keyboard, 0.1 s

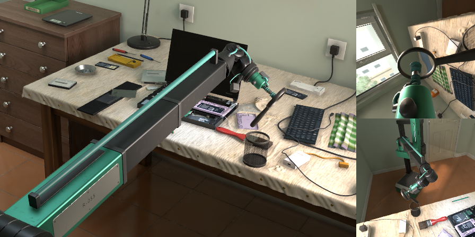R 349 802 1713, 73 50 -47, -41 87 28, 0. Camera 1061, 2 46 89, 100 -5 0

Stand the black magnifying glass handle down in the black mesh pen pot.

> d2 f2 s2 l1
